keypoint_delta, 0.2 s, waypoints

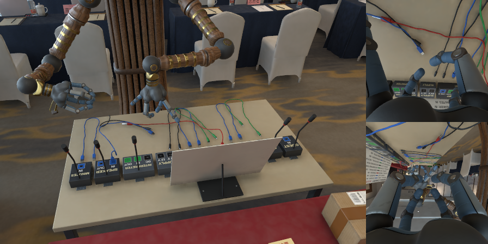R -459 744 1177, 88 43 22, 10 -60 79, 38, tips 0 -29 179, 29 0 179, 0 29 179, -29 0 178. L -147 843 1203, 0 100 0, 51 0 86, 24, tips 0 22 163, 146 0 157, 0 -22 163, -140 0 163. Base. Camera 965, 0 60 80, 100 0 0

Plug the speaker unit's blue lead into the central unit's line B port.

R545500504501494510494502505t500500500i501500500m500500500r500500500 L493501483508500499492499499t500500500i500500499m500500500r494500494 B500500500
